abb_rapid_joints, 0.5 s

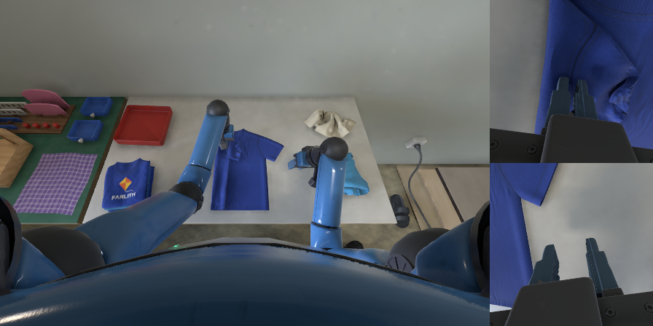R joints 7 -2 119 17 -103 -6, 458 -198 78, 25 26 -93, 12 -96 -24, 35. L joints -14 26 74 0 -100 14, 580 95 29, 0 0 -100, 0 -100 0, 9. Torso joints 657. Base. Camera 95 0 784, 47 0 -88, 1 -100 0
T_ROB_R: MoveAbsJ [7.1,-2.1,118.8,17.1,-103.2,-6.1], vmax, fine, tool0;
T_ROB_R: g_MoveTo 34.6;
T_ROB_L: MoveAbsJ [-13.6,26.5,73.7,0.0,-100.2,13.6], vmax, fine, tool0;
T_ROB_L: g_MoveTo 8.9;
Set_torso [657.3];
Set_base [0.0,0.0,0.0];

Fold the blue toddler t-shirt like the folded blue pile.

T_ROB_R: MoveAbsJ [6.7,-0.8,117.6,16.1,-103.7,-6.1], vmax, fine, tool0;
T_ROB_L: MoveAbsJ [-13.6,26.5,72.8,-0.1,-99.2,13.6], vmax, fine, tool0;
T_ROB_L: g_MoveTo 9.4;
Set_base [0.0,-0.2,0.0];
